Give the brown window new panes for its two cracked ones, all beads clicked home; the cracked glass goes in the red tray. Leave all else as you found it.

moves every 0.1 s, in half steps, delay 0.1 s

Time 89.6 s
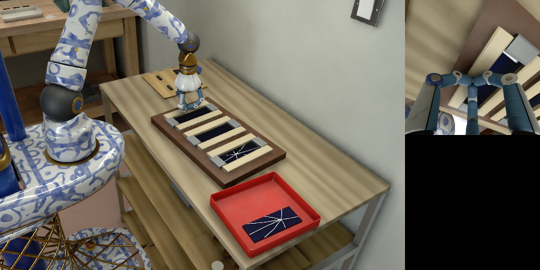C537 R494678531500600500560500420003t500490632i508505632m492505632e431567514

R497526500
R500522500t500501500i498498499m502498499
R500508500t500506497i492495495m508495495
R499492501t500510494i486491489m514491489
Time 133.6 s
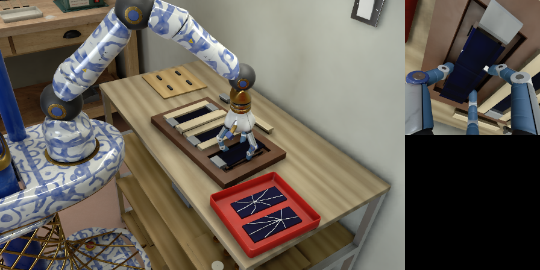C537 R535679476507600503441502580066t500454646i533520646m467520646e463572473

R495500497
R492500494
R492500494
R493500495499500501500
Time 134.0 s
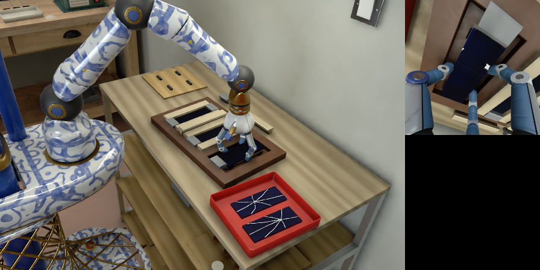C537 R535680476507600503441502580066t500454646i533520646m467520646e463572473

R497502497498500504500
R500504500497500505500
R501506501495500507500
R501504501495500507500
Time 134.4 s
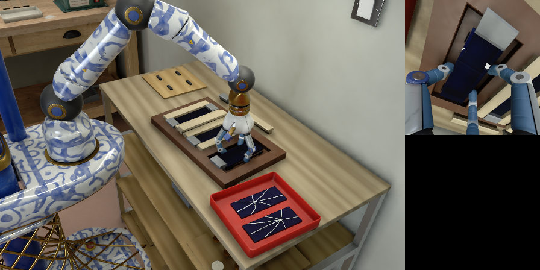C537 R533680475504600501441502580066t500453646i533520645m467520646e463573473

R501502501
hold
hold
Rt500508498i498495499m502495499
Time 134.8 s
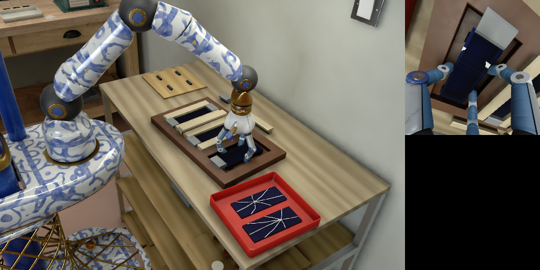C537 R534681475502600499441502580067t500452646i533520645m467520646e465574474

Rt500501500i499500500m500500501
Rt500499500i501500501m499500501
Rt500499500i502501501m498501501
Rt500499500i503501501m498501500
Rt500499500m497501500
Rt500499500i503501500
Rt500499500
Rm498501500
Rt500501500
hold
hold
Rt500501500
Ri501501501
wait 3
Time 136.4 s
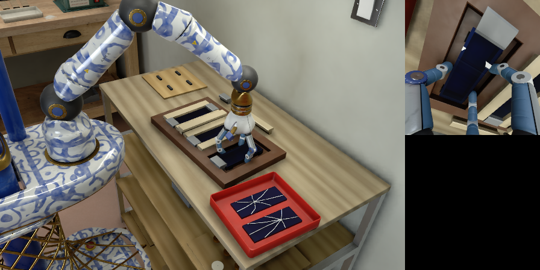C537 R534681475501600499441501580074t500450646i536522647m463522647e465574474

hold
hold
hold
Rm500500501
Rt500501500
Rm501500500
Ri501501500
Rt500501500
hold
hold
hold
Ri501501500
hold
hold
Rt500502500
hold
hold
Rt500501500
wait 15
R500496500
R500484500e494494508
R500474500i500501500
R501468501i499500500
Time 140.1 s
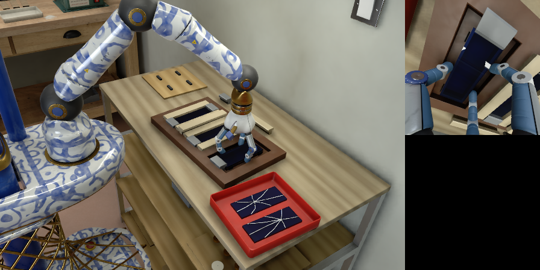C537 R534679475501600499441501580074t500451646i537522647m464522647e464573475

R501474499t500499500i503501500m497501500
Ri504501500m496502500
Ri505501500m495502500
Ri503501500
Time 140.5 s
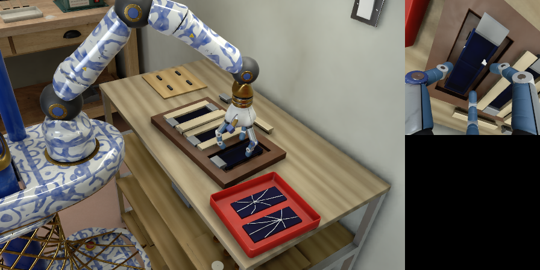C537 R534674475502600499441502580076t500451646i539523647m462523647e462572475

Ri502501500
hold
Ri501501500
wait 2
R500476503t500506500i495497498m505497498
R499456511t500511494i490494492m510494491
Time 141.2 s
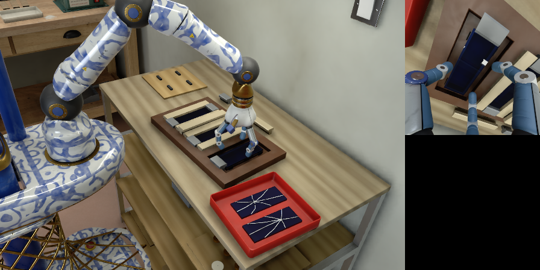C537 R534674475502600499441501580081t500451646i542524647m459524647e462572475

R497458545t500512491i490494490m510494490
R496472583t500510490i495497494m505497494
R496484607t500504494i496498494m503498494
R496494616t500501498m502499496
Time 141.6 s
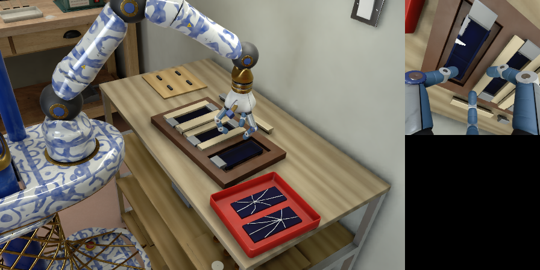C537 R533666485502600499441502581055t500464638i531518638m469518638e459570478

R495500619
R495500619501500501500t500501499
R495500619t500504501i494496497m507496497
R495500619t500499501i500500499m501500500
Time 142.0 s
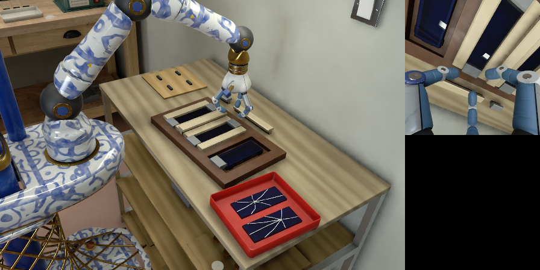C537 R533665511501600499441501581051t500466635i528517634m471517634e460573489

R495500619t500501499i499499499m501499500
R497500617i503502501m497502501
R496504616501500501500t500501498i502501501
R496510610t500500499m498501501
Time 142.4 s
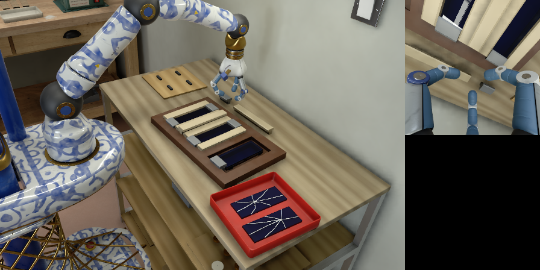C537 R532665537501600499441501581047t500467635i527516633m473515633e463580501

R496526589
R496542562
R501548531
R501544510
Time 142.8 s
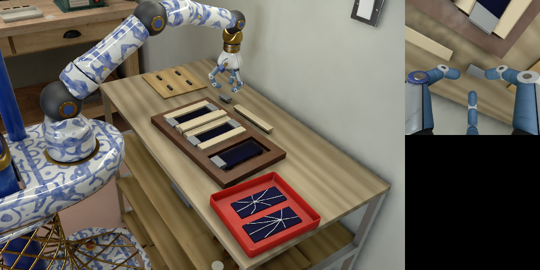C537 R531671557500600499441500581049t500467634i528516633m472516634e467592512

R500526500
hold
hold
hold
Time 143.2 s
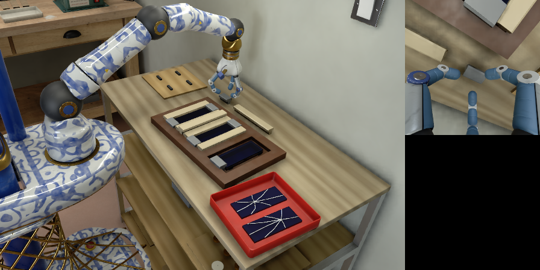C537 R531677559500600500441500581049t500467634i528516634m471516634e468595513

hold
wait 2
R499514499
R499528499
R500530500
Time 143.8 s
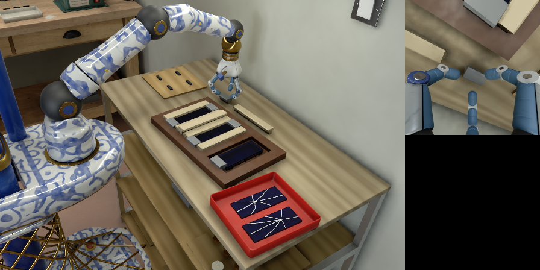C537 R531679559500600500441500581049t500467634i528516634m471516634e468595513

R500524500
R500512500
hold
hold
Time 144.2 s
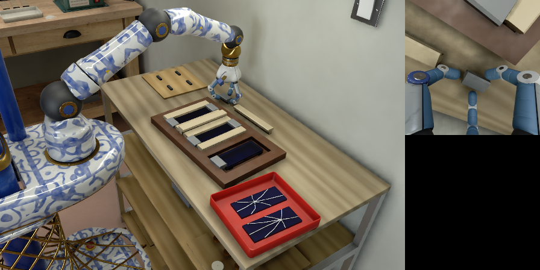C537 R531683559500600500441500581049t500467634i528516634m471516634e469596514

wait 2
Rt500506499i495497499m505497499
Rt500511499i490494499m510495499
Rt500511499m509495499
Ri495497499m505497499
Rt500502500i499500500m501499500
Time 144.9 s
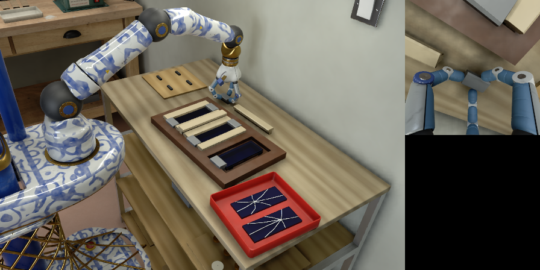C537 R531683559500600500441500581032t500477633i521512633m479513633e468596514

Rt500502498i496498497m505497497
Rt500505497i491495495m509495495
Rt500507495i488493493m512493492
Rt500507496
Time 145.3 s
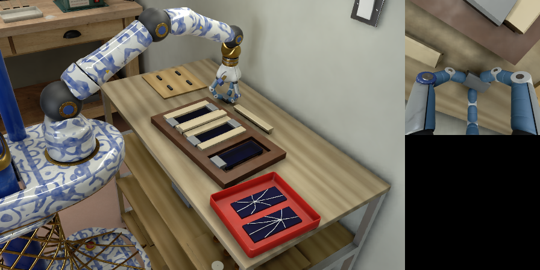C537 R531683559500600500441500581029t500479632i520511632m479511633e468596514

hold
R500496500i488495493m512496493
R500488500t500505498
R500474500
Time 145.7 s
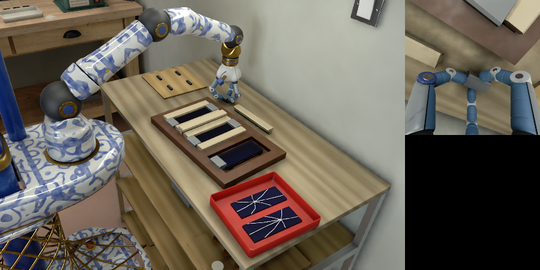C537 R531683559500600500441500581027t500480631i520510632m480510632e468596514

R500458500
R502448496
R504442489
R511450464t500504498i487496493m513497494
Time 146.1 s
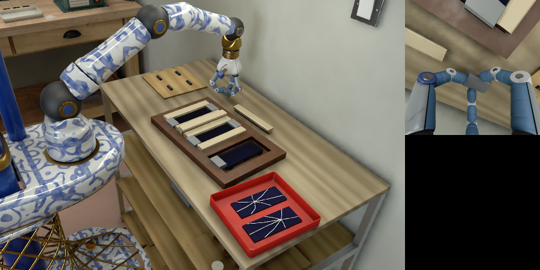C537 R532675558500600500441500581027t500481631i521510632m480510632e467593512

R522470428e498470464
R532486400e503470455
R535494389i486496492m513498493e507474448
R537496385e510478445
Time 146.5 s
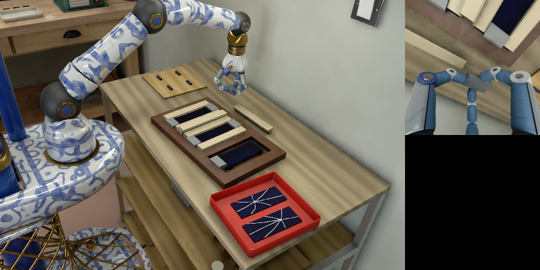C537 R536667544500600500441500581027t500481631i521510633m480510633e467587505

R536498383e512484447
R534500385500500500500e513490448
R535500386m514498492
R535500386t500503499i486497492
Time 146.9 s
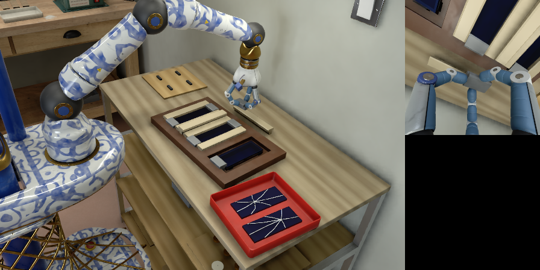C537 R543667518500600500441500580027t500481631i521510633m480510633e469583493

R535500386
R535506392
R530516401
R523528429t500502499
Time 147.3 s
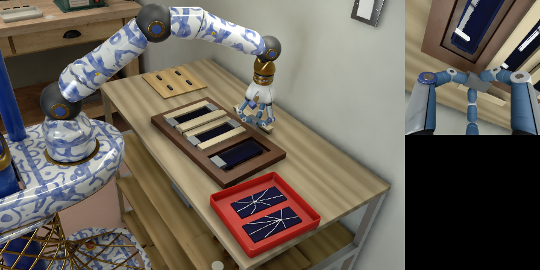C537 R551667493500600500441500580027t500481631i521511633m480511633e474584482

R511538467
R502534493
hold
R500502500m514498492
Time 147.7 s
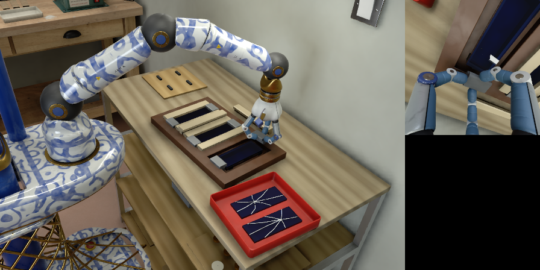C537 R554675483500600500441500580027t500481631i521511633m480511633e477588477

hold
Rm514499492
Ri485497491
Rt500501500
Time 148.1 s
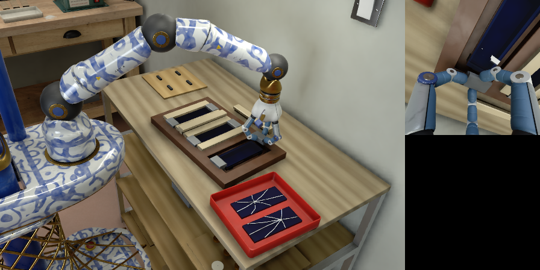C537 R554675483500600500441500581027t500481631i521511633m480511633e477588477

hold
hold
R501506499507500505500
R504512496511500509500
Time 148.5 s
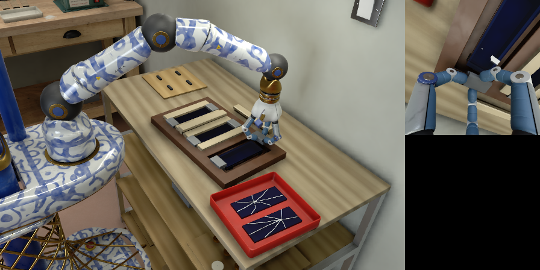C537 R554675484500600501441499580027t500481632i521511633m480511632e477588477

R506516495508500506500i485498491
R501516499
R500516500
R500516500m514499493
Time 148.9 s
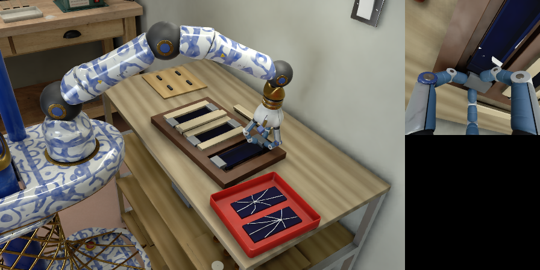C537 R554678483496600505441493580027t500481632i521511632m480511632e480592475

R500510500
Rt500501500
hold
hold
R501500499
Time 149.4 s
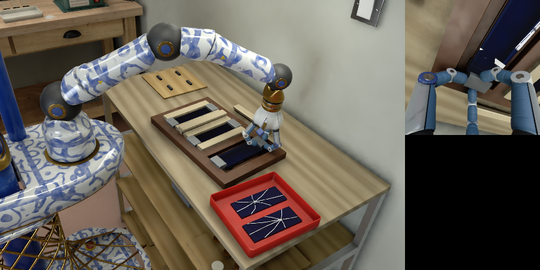C537 R555680483496600505441493580027t500481632i521511632m480511632e480593475

hold
hold
Rm514498493
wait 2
Ri492498496m507499497
Rt500501500i499500500m501500500
Rt500499500i501500500m499500500
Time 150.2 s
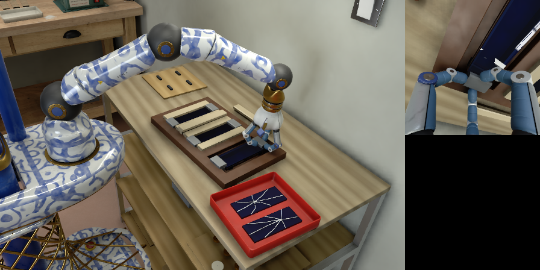C537 R555680483496600505441493580028t500481632i521511632m480511632e480593475

Rt500498500i502501500m498501500
Rt500497500m497502500
Rt500497500i503502500m497502500
Rt500490501i507505502m493504501
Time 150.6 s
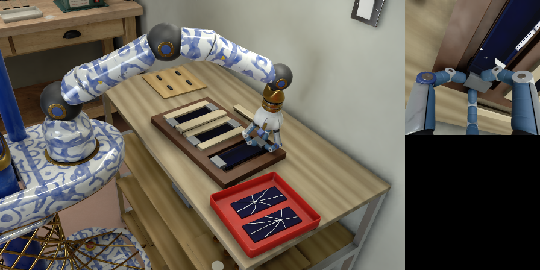C537 R555680483496600505441493580031t500479632i523512633m478512633e480593475

Rt500490501m494504501
Ri504503501
Rt500496501i501501500
R500492500
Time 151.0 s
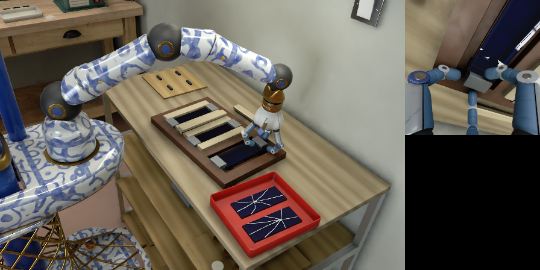C537 R555680483496600505441493580048t500468633i529516634m472516633e480593475

R500480500
R496466501
R491452505
R469452519
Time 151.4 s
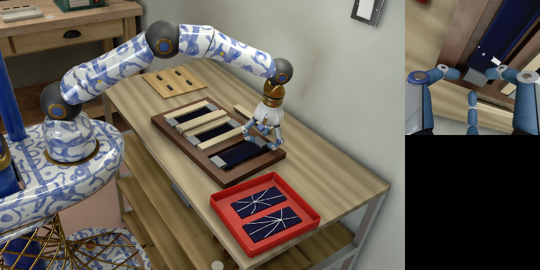C537 R554675483496600505441493580050t500467634i529516634m472516633e479591475

R435466538497500500500
R410480552496500498500
R400490559496502498500
R398494560496502498500
